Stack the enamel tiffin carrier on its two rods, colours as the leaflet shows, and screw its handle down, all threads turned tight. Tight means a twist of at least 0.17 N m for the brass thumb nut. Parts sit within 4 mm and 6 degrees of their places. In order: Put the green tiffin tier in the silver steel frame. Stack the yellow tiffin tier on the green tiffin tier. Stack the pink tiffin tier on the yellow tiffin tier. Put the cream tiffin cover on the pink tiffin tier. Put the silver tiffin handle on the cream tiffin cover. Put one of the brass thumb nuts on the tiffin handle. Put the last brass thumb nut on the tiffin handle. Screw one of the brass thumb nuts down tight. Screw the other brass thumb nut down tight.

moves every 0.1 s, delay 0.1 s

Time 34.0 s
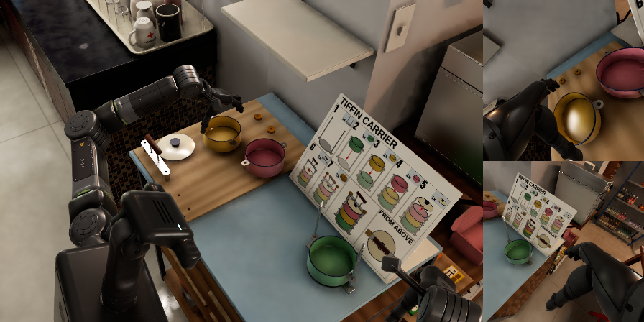C546 R579706358478596519567500575096t515488623i521606624m504606625r487607622l472604602e543711280 L488747527500600500425500434096t515527614i521379614m504378616r487378612l472383593e398722487

hold
L499507498
L499515498
L499520499
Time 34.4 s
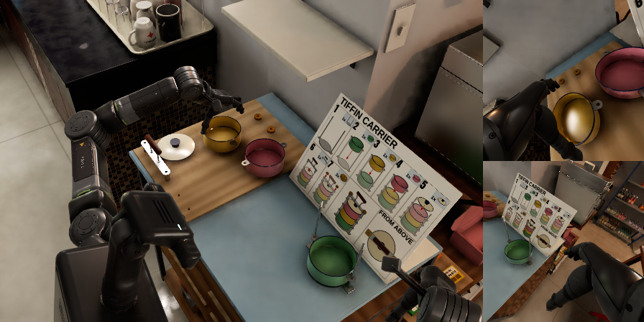C546 R579706358478596520567500575096t515488623i521606624m504606625r487607622l472604602e543711280 L488750527500600500425500434096t515527614i521379614m504378616r487378612l472383593e397723486

L499519500
L499516499
L499512499
hold
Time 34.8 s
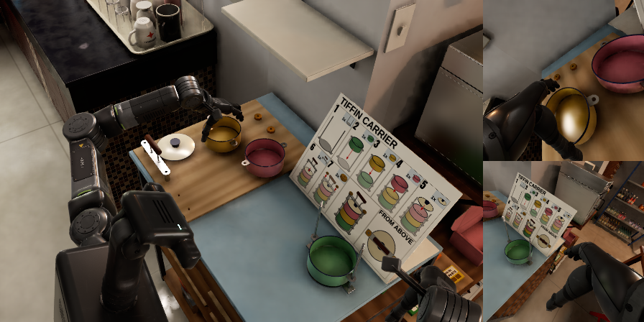C546 R579706358478596520567500575096t515488623i521606624m504606625r487607622l472604602e543711280 L488757527500600500425500434096t515527614i521379614m504378616r487378612l472383593e396724486

L500501499
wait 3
Lt500496503i500505504m500505504r500506504l500505505
Lt500495504
Lt500495503i500506504m500506504r500506504l500505504
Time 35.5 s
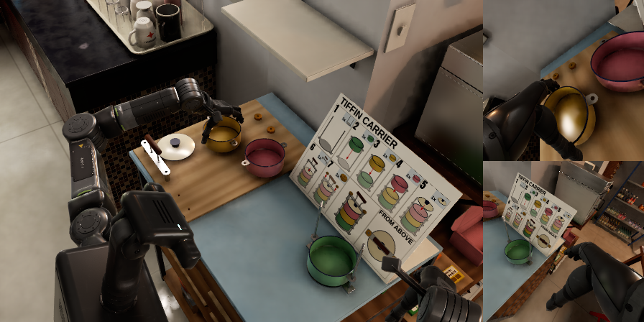C546 R579706358478596520567500575096t515488623i521606624m504606625r487607622l472604602e543711280 L488758527500600500425500434096t515525615i521381616m504381618r487381614l472387596e396724486

Li500507504m500506503r500505503l500506504
Lt500502499i500505503m500506504r500505503l500508505
L499499499t500504497i500501500m500505503r500505503l499507504
Lm500505503r500505503l499505503
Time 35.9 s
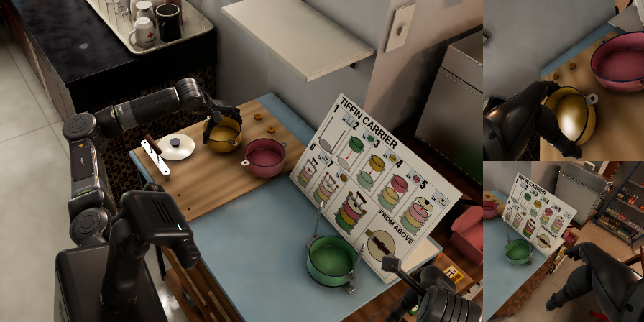C546 R579706358478596520567500575096t515488623i521606624m504606625r487607622l472604602e543711280 L488758527500600500425500434096t515524617i521386620m504388622r487388618l473398604e396724486

Lm500506502r500505503l499505503
Lm500506502r500505502l500505502
Lt500495503i500502501m500502500r500502501l500493496
Lt500482507i500509503m500504500
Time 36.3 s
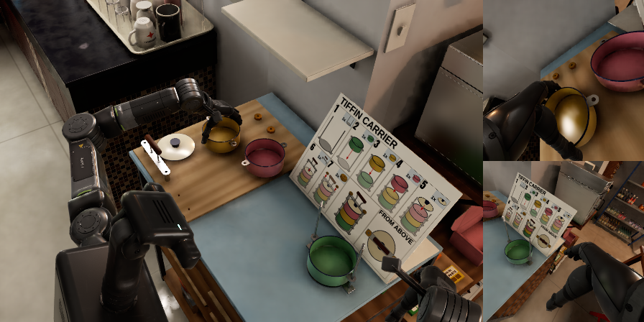C546 R579706358478596520567500575096t515488623i521606624m504606625r487607622l472604602e543711280 L488758527500600500425500434096t515527614i521385619m504392625r487394622l472405607e396724486

Lt501471510i500515505m500508501
L500495499t501472508i499515505m500513502
L501490499t499476505i499518505m501517502r501506501
L503480495m501518502r501507502
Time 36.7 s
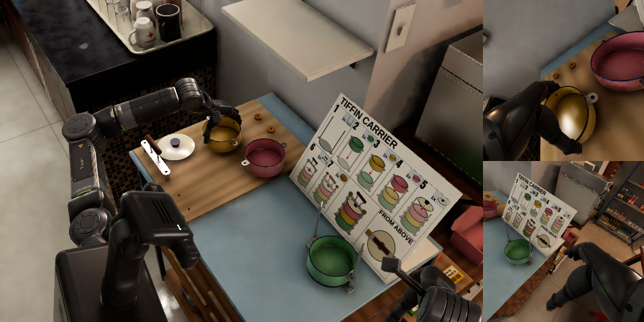C546 R579706358479596520567500575096t515488623i521606624m504606625r487607622l472604602e543712280 L487757527500600500425499434096t518516621i522387619m503389624r487392621l472396602e396724486

L506469487t496478504
L510461477t494479503m501519502
L514459469e516488504
L519459463t493479503m502519502e520485504
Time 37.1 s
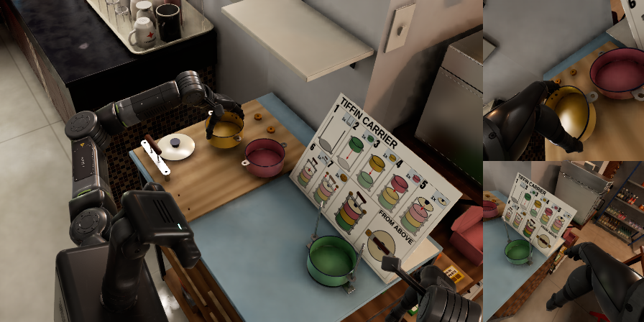C546 R579706358479596520567500575096t515488623i521606624m504606625r487607622l472604602e543711280 L491746521500600500425500434096t518516621i522387619m503389624r487393622l472396602e400721487

L521461460e523483504
L522465458e527483503
L523467456t493481503i499520506r501507502e528481501
L524469455e530479499
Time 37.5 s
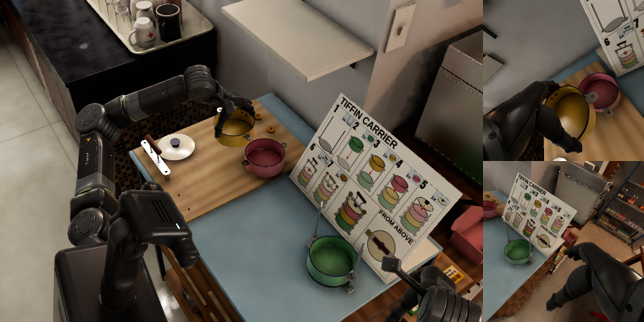C546 R579706358478596520567500575096t515488623i521606624m504606625r487607622l472604602e542711280 L499731505500600500425500434096t517516621i522387619m504388624r487393622l472396602e410714488

L524471455
L525474455
L526474454t494482503i498520506m501520503r502508502
L526477453
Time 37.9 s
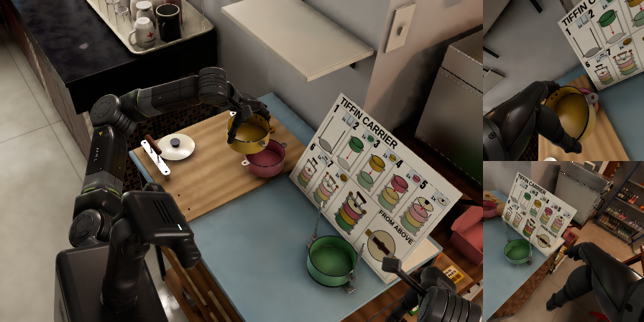C546 R580706358478596520567500575096t515488623i521606624m504606625r487607622l472604602e543711280 L510721487500600500425500434096t515517621i522387619m504389624r487393622l472396602e423706487

L527478453e538477489
L528481453t495483503e537476486
L529483452500501500500
L529485453
